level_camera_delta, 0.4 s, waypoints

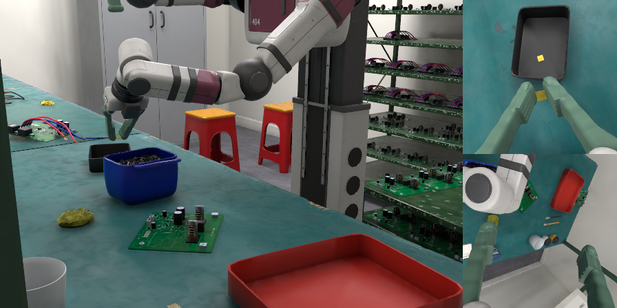R -204 -44 1057, 37 77 -53, 44 -64 -63, 100. L -256 267 1177, -31 83 47, 86 3 51, 11. Camera 367, 0 26 97, 100 0 0

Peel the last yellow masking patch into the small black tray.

R500500500 L464541566517486493497
